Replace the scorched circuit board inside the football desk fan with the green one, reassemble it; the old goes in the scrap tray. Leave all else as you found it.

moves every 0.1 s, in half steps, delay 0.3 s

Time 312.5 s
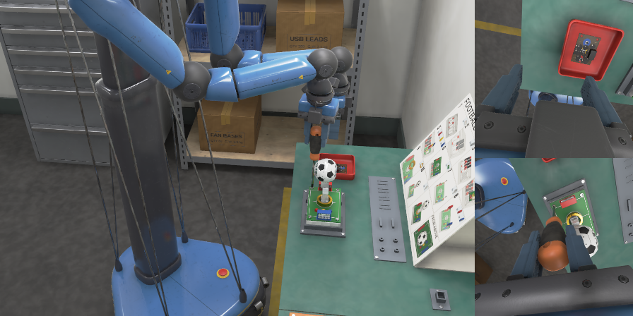C537 R545715545499600500593501463033e466661536 L566738593500600500483500401084e487681606

hold
hold
R500500500499492497500
R500492500499478497500
R500490500500446500500
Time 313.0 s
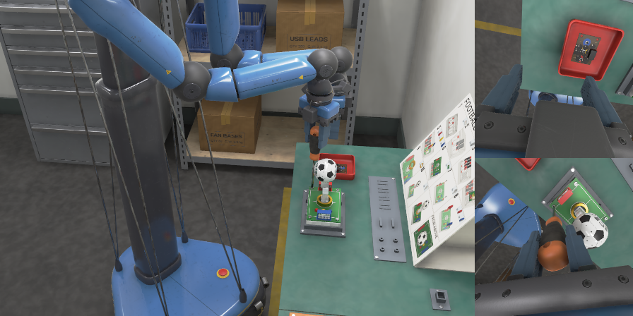C537 R545715545499600501570501429033e466661536 L566738593500600500483500401084e487681606

R499494502500416500500
R499498502500398500500
R497498501500388500500
R499498502500384500500
R499500502500384500500
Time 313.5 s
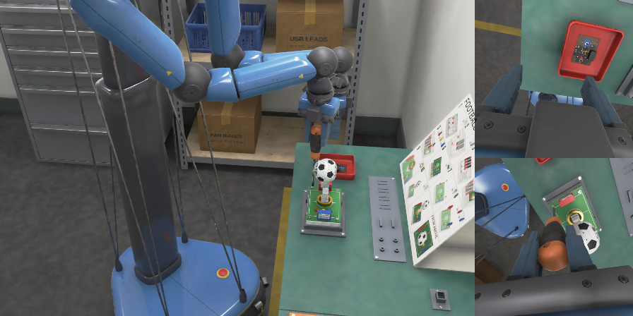C537 R545714545500600500592500462033e466662536 L567738593500600500483500401084e487681606

R499500502500384500500
R497500501500384500500
R498500499500382500500
R498498499500382500500
R498498499500384500500
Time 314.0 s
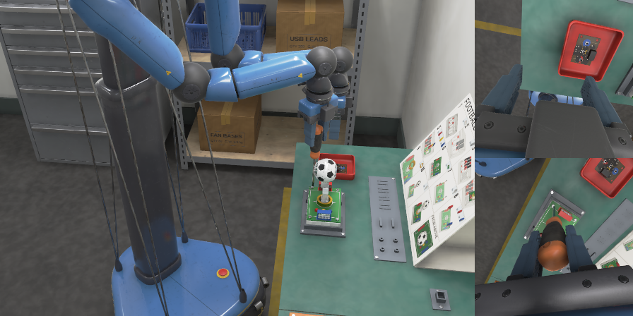C537 R545714545500600500577500564033e465662536 L566738593500600500483500401084e487681606

R498500499500384500500
R498500499500382500500
R498498499500382500500
R499498497500384500500
R499500497500384500500
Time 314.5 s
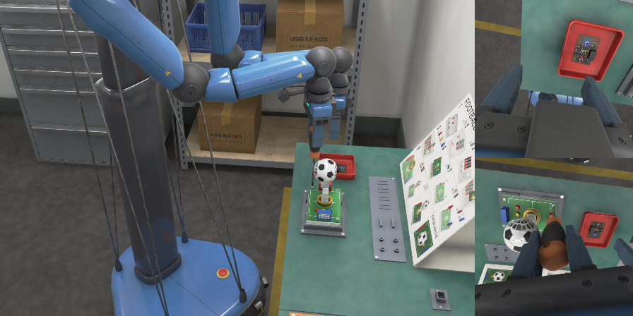C537 R544714545500600500475500597033e465662536 L566738593500600500483500401084e487681606

R501500498500382500500
R500500500500382500500
R500498500500384500500
R500498500500384500500
R501498498501384498500
